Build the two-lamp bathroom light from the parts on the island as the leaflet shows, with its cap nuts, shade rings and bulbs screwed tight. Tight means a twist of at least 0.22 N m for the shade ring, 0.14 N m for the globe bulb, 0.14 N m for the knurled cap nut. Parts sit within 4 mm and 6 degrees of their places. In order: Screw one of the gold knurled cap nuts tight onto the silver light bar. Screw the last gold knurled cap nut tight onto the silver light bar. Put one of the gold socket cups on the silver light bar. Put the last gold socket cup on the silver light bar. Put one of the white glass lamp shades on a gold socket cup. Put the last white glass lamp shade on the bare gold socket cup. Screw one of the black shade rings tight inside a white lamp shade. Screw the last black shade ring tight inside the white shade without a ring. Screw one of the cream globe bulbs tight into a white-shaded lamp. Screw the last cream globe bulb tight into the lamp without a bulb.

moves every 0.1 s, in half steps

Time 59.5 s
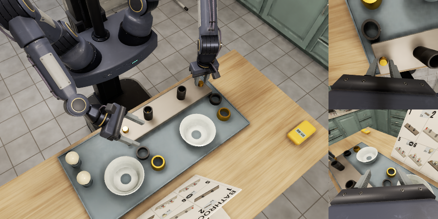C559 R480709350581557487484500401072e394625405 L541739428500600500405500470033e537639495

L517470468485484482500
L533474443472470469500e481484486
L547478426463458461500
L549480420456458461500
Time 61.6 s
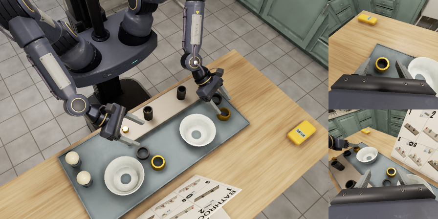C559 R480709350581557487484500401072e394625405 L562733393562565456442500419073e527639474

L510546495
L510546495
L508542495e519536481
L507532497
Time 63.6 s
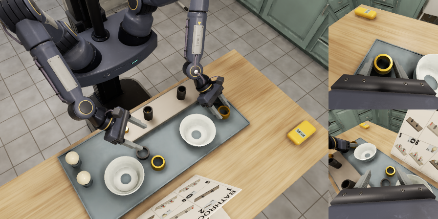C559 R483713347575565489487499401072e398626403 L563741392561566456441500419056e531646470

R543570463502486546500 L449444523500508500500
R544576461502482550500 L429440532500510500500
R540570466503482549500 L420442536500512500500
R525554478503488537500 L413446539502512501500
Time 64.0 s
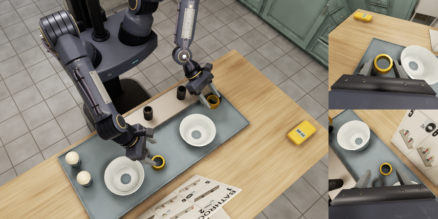C559 R492729340549587500500499400072e424636398 L548730398557566451435500424056e525635478

R514538488503492523500 L409448538502514501500
R504518493501496510500 L408452540500514500500
R501508498 L405458541500512500500
L412470538500512500500
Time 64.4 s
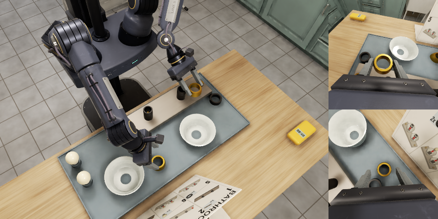C559 R493733338542591502503501400072e432642396 L529720406552566446428500431056e517626488

L421482534500510500500
L448500524500506500500
R500500500 L471512513500504500500
L487512506
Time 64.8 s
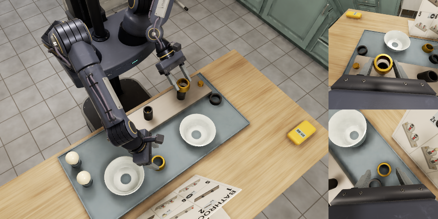C559 R493733338543590501503500400072e432642396 L520721410550566444425500434056e514623490

L493506503
L496502502
hold
R499498502499500502500
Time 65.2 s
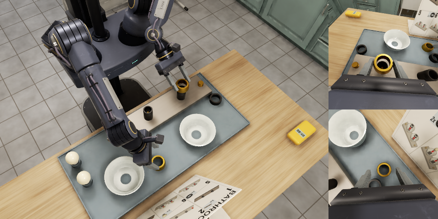C559 R493733338543590501503500400072e432642396 L519721410550566444425500434056e514624489

hold
hold
hold
R501516503 L501510503e513508489
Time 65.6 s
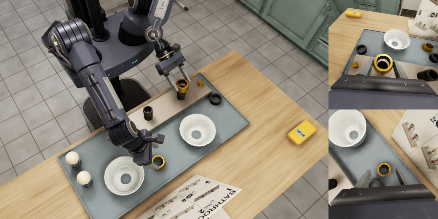C559 R493733338542591501503500400072e432642397 L519721410550566444425500434056e514624489

R503534502 L500520504
R504548500 L501526503
R505546499 L499528502
R503542499 L499534502
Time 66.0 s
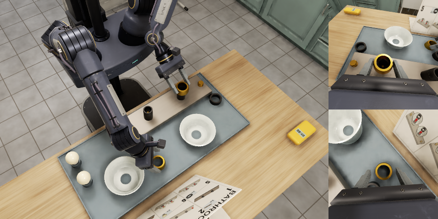C559 R494743338542591501503500400072e434647394 L519728410550566444425500434056e517627484

R503534502 L499542502
R501518503 L499546502
L499544502
R499498502 L499538502
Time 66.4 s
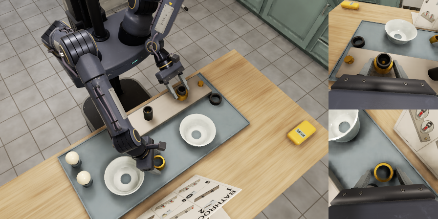C559 R495746338542591501503500400072e435649393 L519737410550566444425500434056e520633476

L499528502
hold
L499504502
hold
R499498502500500500479
hold
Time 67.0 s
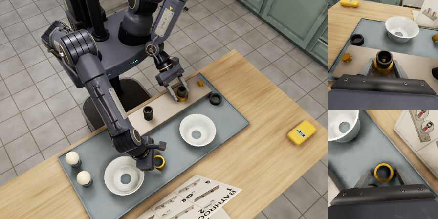C559 R495746338542591501503500400072e435649393 L519740410550565443425500434056e522636472

hold
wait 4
R499500502500500500494
hold
hold
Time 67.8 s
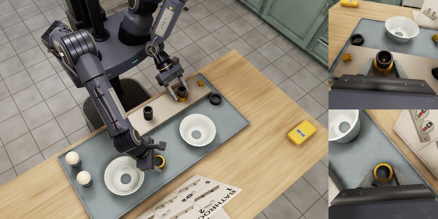C559 R495746338542591501503500400056e435649393 L519740410550565443425500434056e522636472

L499502502500502500516
hold
hold
hold
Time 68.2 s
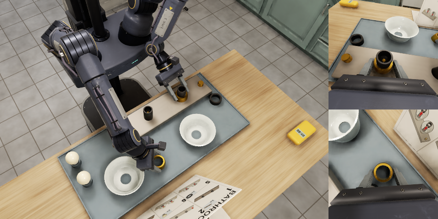C559 R495746338542591501503500400056e435649393 L519740410550565443425500434063e522636472

hold
hold
R498488503 L496488502
R499470506500498500500 L493470508
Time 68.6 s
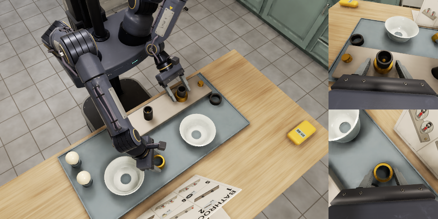C559 R495745338542591501503500400056e435649393 L519739410550565443424500434072e522635473

R496448521500490500500 L492456509
R490434548499480502500 L496454507
R485432571499474502500 L512458491495498504460
R482436583499470502500 L533460469490496508460
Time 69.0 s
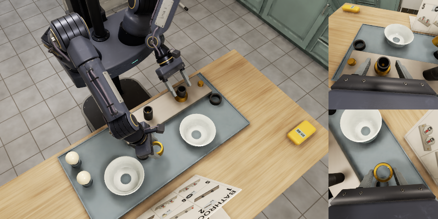C559 R493734347541591505515499401056e431639399 L519731410549565442425498434072e519629481

R481444589501468503500 L553464448486496512460
R481450594502468501500 L568466434483496516500
R479456600502468501500 L577470427481494519500
R478462601503470499500 L575476426480494518468
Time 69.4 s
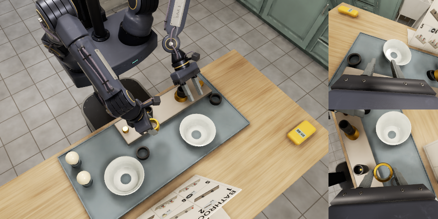C559 R489723366538591515536500407056e423628408 L533724398544564437428483432044e522629486

R478470601501470498500 L576488425480496518500
R481484594501472498500e472474534 L571500429482496517500
R484500572503478499500 L557512445486496515500
R489512545503486499500 L532520466489498510500
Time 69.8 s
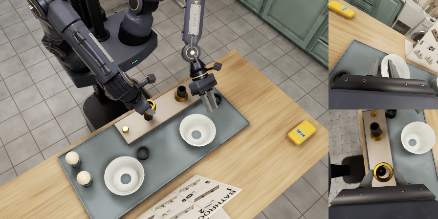C559 R485720385535591523554500416056e416622415 L548724382539561430434465433026e529636483

R494516522 L512520484492500505500
R497510510500496500500 L503512495
R498504503 L501504498
hold
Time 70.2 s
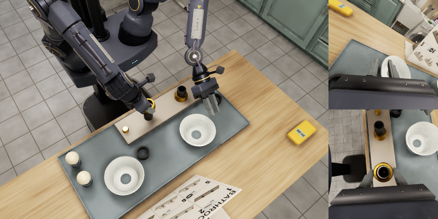C559 R485722387535591524557500418056e416623414 L550726381538559429434463434026e533640482

hold
hold
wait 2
R497508501 L493518496
R496520500 L489536491
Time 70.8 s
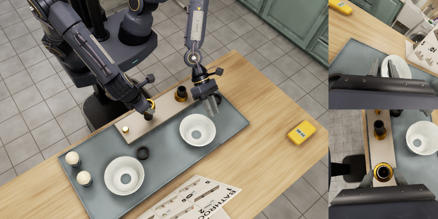C559 R484724387535591524557500418056e416623414 L549729380538560429434463434026e533641481

R497526498 L487548487
R497526501 L485548486
R499534502 L486546489
R499542502 L489536491
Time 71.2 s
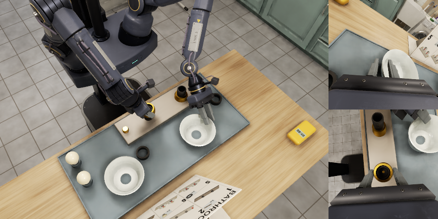C559 R484731387535591524557500418056e419625411 L546739377538560429435463434026e537649475

R499546502 L491520495
R497544501 L494506499
R497536501
R497528501
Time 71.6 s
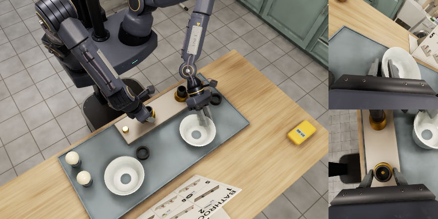C559 R484739386535591524557500418056e422629407 L546741377538559429434463434026e538652473

R499514502
hold
hold
L499498502500498500474
hold
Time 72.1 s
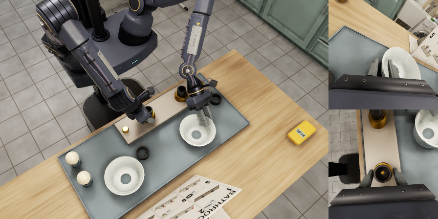C559 R484740386535591524557500418056e423629407 L546741377538560429435463434026e538652473

hold
hold
hold
hold
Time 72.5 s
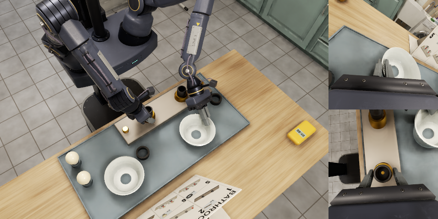C559 R484740386535591524557500418056e423629407 L545741377538560429435463434007e538652473

hold
hold
hold
hold
R499500502500500500516
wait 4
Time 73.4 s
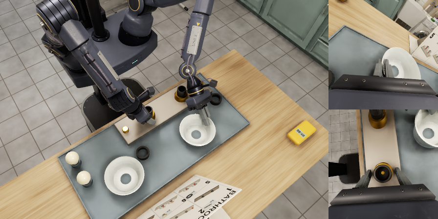C559 R484741386535591524557500418072e423630406 L546741377538560429435463433007e538652473

hold
R497488501 L500492504
R496472500 L499478506500500500500
R492446498499502497460 L490458517500494500500
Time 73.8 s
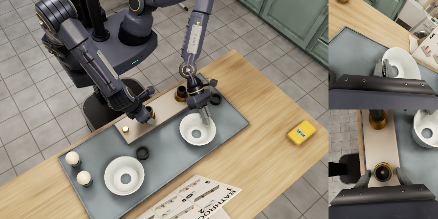C559 R484738386535591524557500417072e422628408 L546739377538560430435463433007e537650474

R490420494496504495460 L480444537502486504500
R487404487495508490460 L472438558504476505500e462438531
R486396480493510484500 L468434572504470505500
R483400471492512483461 L464438579503470502500
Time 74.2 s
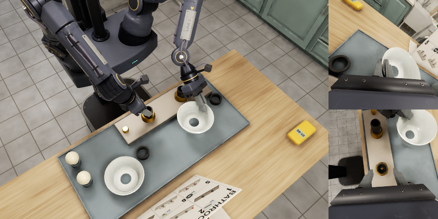C559 R482720383542589519552493415051e410621415 L541727388547562437447463424007e529638480

R480400460491512480500 L462440582502468501500
R473414448491512480500 L461446584502468501500
R464426432494512480500 L459450587501466498500
R460450420494512480500 L458456592499466497500
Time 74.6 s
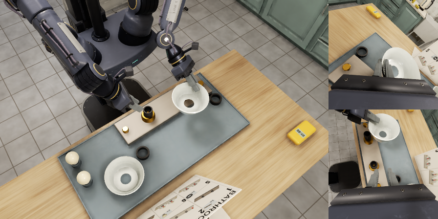C559 R476701373556583509542482411026e397618419 L533716405560563450466464413007e520627489

R456480410492512479500 L456466592498468496500
R460514412492512479500 L461486584498472496500
R463542419494512480500 L468510567498476496500
R470564430494512480500 L480524544497480498500
